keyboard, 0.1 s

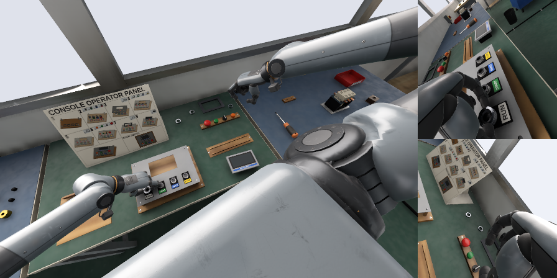R 132 424 457, 0 100 1, -84 0 54, 19, tips 17 22 108, 26 70 109, 6 44 75, -13 40 66. L -259 658 168, 0 100 0, -84 0 -55, 12, tips 17 -26 107, 26 -65 108, 6 -44 67, -13 -41 59. Base. Head -33 57. Camera 715, 0 84 54, 100 0 0

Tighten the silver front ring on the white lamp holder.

R> x1 L> d1 r1 s1 e12 l1 x12 thumb 0 1 1 middle 0 0 -1
